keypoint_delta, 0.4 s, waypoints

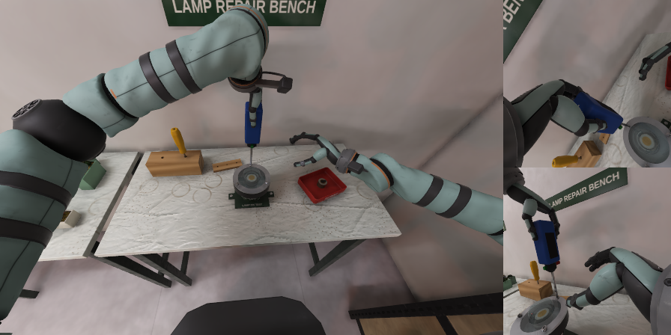R 129 337 364, -89 44 10, -7 -36 93, 63, tips 13 2 105, 18 77 105, 3 77 105. L 6 245 396, -4 100 -1, -17 -2 -99, 35, tips 19 -12 105, 20 -61 106, 4 -58 105. Base. Head -4 40. Camera 536, 1 74 67, 100 -1 0

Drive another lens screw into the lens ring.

R499500500502503496500499504t500500500i500501500m500500500 L501496502513500510491500482t484462486i498521493m501508497 B500501500 E501500
